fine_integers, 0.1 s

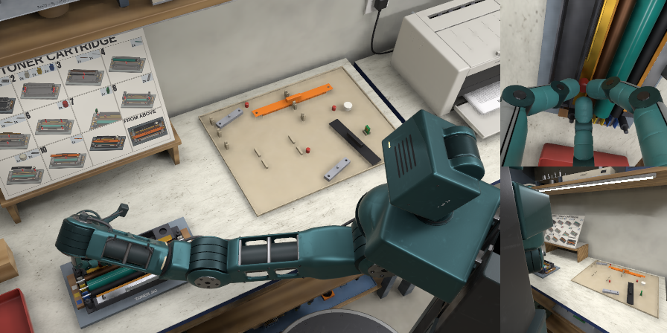R 624 245 77, 0 -1 -100, -70 72 -1, 9, tips 0 -14 152, 10 6 151, -11 6 151. Base. Camera 36 581 1252, 30 -51 -80, -85 -53 3
62429,24511,7685,11770,-29087,123,876,0,-1371,15150,1044,603,15082,-1063,614,15102,0,0,0

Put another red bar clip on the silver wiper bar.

62438,24551,8050,11774,-29104,131,2385,0,-1989,15232,1777,1033,15265,-1717,1056,15295,4,1,-2
